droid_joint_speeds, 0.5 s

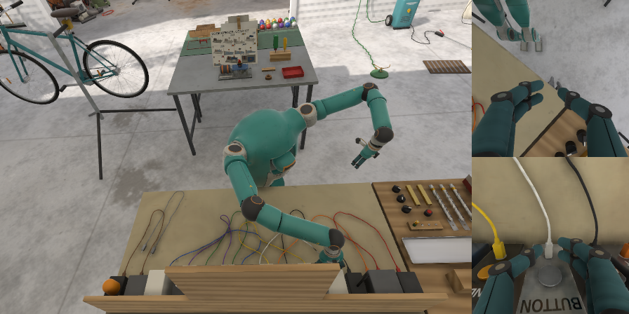R joints 112 50 -99 71 105 -70 -19, 622 -180 923, 11 1 -99, 50 86 7, 22, tips 0 -20 145, 12 19 147, -12 19 147. L joints 102 92 -79 116 115 -92 -44, 371 310 994, -22 -5 -97, -1 100 -5, 22, tips 0 20 146, 12 -18 147, -12 -19 146. Torso joints 449. Base. Camera 756 -613 2038, -59 33 -74, 57 81 -10

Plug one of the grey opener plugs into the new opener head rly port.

[0.13, 0.45, 0.03, 0.67, 0.15, -0.12, -0.10, 0.82, 0.000, 0.000, 0.000, 0.000, 0.000, 0.000, 0.000, 0.000, 0.000, -0.01, -0.01, -0.01, -0.01, 0.00, 0.00, 0.00, 0.83, 0.000, 0.000, 0.000, 0.000, 0.000, 0.000, 0.000, 0.000, 0.000, 0.002, 0.000, 0.000, 0.000]
